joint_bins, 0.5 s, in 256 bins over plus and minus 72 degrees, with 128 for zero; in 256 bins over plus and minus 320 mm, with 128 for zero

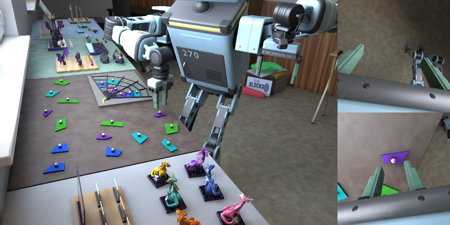R joints 124 11 -101 96 -86 79 1, 465 8 857, 0 0 -100, -99 13 0, 40. L joints 34 111 11 118 116 -93 30, 368 429 1050, 0 0 -100, 0 -100 0, 110. Torso joints 370. Base. Camera 1369 626 1388, -75 -48 -46, -55 84 3

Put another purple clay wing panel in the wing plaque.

123 127 125 126 123 124 128 92 128 128 128 128 128 128 128 255 128 128 128 128
